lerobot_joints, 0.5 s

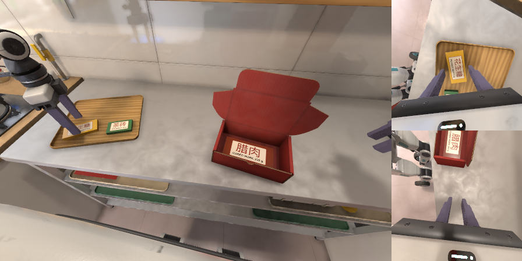R joints 128 72 -119 94 -65 89 -61, 442 -381 146, 4 26 -97, 99 -15 0, 30. L joints 107 81 -108 92 93 -89 -45, 414 510 47, 0 0 -100, 82 57 0, 74. Torso joints 272. Base. Head 12 50. Camera 145 15 436, 63 13 -77, 20 -98 0
{"right_j1.pos": 128.3, "right_j2.pos": 72.1, "right_j3.pos": -119.4, "right_j4.pos": 94.3, "right_j5.pos": -65.3, "right_j6.pos": 89.0, "right_j7.pos": -60.6, "right_grip.pos": 23, "left_j1.pos": 107.3, "left_j2.pos": 81.0, "left_j3.pos": -108.0, "left_j4.pos": 91.6, "left_j5.pos": 92.9, "left_j6.pos": -89.1, "left_j7.pos": -45.0, "left_grip.pos": 58, "t1.pos": 271.6, "forward.pos": 0.0, "left.pos": 0.0, "turn_left.pos": 0.0, "pan.pos": 11.5, "tilt.pos": 50.0}

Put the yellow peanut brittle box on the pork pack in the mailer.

{"right_j1.pos": 128.3, "right_j2.pos": 72.0, "right_j3.pos": -119.4, "right_j4.pos": 94.3, "right_j5.pos": -65.3, "right_j6.pos": 89.0, "right_j7.pos": -60.6, "right_grip.pos": 23, "left_j1.pos": 105.2, "left_j2.pos": 81.3, "left_j3.pos": -108.7, "left_j4.pos": 91.9, "left_j5.pos": 92.3, "left_j6.pos": -86.3, "left_j7.pos": -45.0, "left_grip.pos": 58, "t1.pos": 271.6, "forward.pos": 0.0, "left.pos": 0.0, "turn_left.pos": 0.0, "pan.pos": 11.5, "tilt.pos": 50.0}
